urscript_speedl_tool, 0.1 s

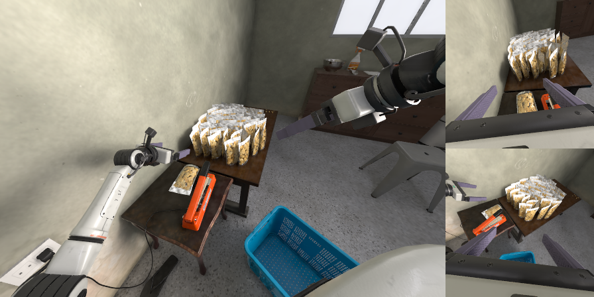R 213 204 356, -28 73 62, 89 -4 45, 128. L -228 423 545, 18 50 85, 96 8 -25, 128. Head -23 38. Camera 1197, 0 61 79, 100 0 0

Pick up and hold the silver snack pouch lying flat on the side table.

speedl(in_tool([0.000, 0.000, 0.000, 0.00, 0.00, 0.00]), a=5) # right
rq_move(0) # right
speedl(in_tool([-0.007, 0.002, 0.106, 0.25, -0.14, -0.06]), a=5) # left
rq_move(0) # left
set_head([0.00, 0.00])
